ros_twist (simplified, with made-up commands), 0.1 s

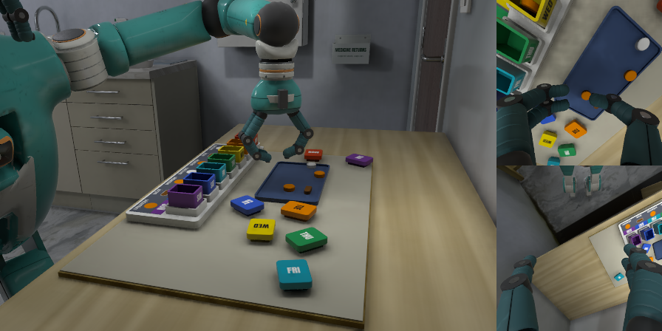R 370 -36 307, 0 0 -100, 0 100 0, 126, tips 0 -75 146, 12 74 147, -12 74 147. L 461 403 66, 0 -1 -100, 55 83 -1, 26, tips 0 22 130, 12 -21 131, -12 -21 131. Base. Camera 923 -162 310, -65 69 -33, 73 68 -3

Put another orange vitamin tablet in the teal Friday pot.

right_twist: {linear: {x: 0.000, y: 0.000, z: 0.000}, angular: {x: 0.00, y: 0.00, z: 0.00}}
right_gripper: {position: 0.126}
right_thumb: {thumb_x: 0.000, thumb_y: 0.000, thumb_z: 0.000}
right_index: {index_x: 0.000, index_y: 0.000, index_z: 0.000}
right_middle: {middle_x: 0.000, middle_y: 0.000, middle_z: 0.000}
left_twist: {linear: {x: 0.054, y: -0.010, z: -0.094}, angular: {x: 0.00, y: 0.00, z: 0.00}}
left_gripper: {position: 0.026}
left_thumb: {thumb_x: 0.000, thumb_y: 0.000, thumb_z: 0.000}
left_index: {index_x: 0.000, index_y: 0.000, index_z: 0.000}
left_middle: {middle_x: 0.000, middle_y: 0.000, middle_z: 0.000}
cmd_vel: {linear: {x: 0.000, y: 0.000}, angular: {z: 0.00}}
